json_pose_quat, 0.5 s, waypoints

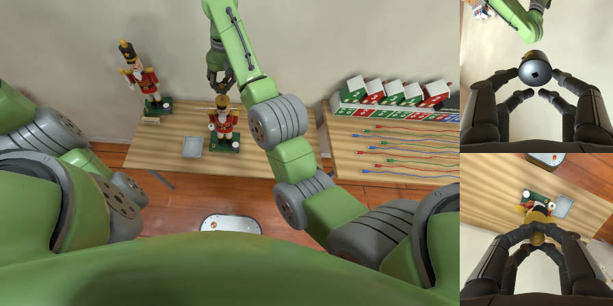R 571 73 423, -1 3 -100, -39 92 3, 0, tips 20 -2 146, 18 3 144, -18 5 145, -18 -1 144. L 433 235 830, 74 -61 -30, 58 79 -20, 51, tips 18 32 147, 18 -36 147, -18 -11 142, -18 11 142. Base. Camera 96 7 883, 43 3 -90, 8 -100 0
{"right": {"position": [0.571, 0.073, 0.423], "rotation": [0.002, 0.197, -0.980, -0.014], "gripper": 0.000, "thumb": [0.020, -0.002, 0.146], "index": [0.018, 0.003, 0.144], "middle": [-0.018, 0.005, 0.145], "ring": [-0.018, -0.001, 0.144]}, "left": {"position": [0.433, 0.235, 0.830], "rotation": [0.533, 0.192, 0.782, -0.258], "gripper": 0.051, "thumb": [0.018, 0.032, 0.147], "index": [0.018, -0.036, 0.147], "middle": [-0.018, -0.011, 0.142], "ring": [-0.018, 0.011, 0.142]}, "base": [0.000, 0.000, 0.000]}

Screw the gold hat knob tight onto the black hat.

{"right": {"rotation": [-0.006, -0.359, -0.933, -0.011], "thumb": [0.019, 0.012, 0.137], "index": [0.018, -0.015, 0.133], "middle": [-0.018, -0.014, 0.134], "ring": [-0.018, 0.018, 0.133]}, "left": {"position": [0.433, 0.235, 0.829], "rotation": [0.534, 0.192, 0.782, -0.258], "gripper": 0.037, "thumb": [0.018, 0.018, 0.144], "index": [0.018, -0.016, 0.142], "middle": [-0.018, -0.010, 0.142], "ring": [-0.018, 0.012, 0.142]}}
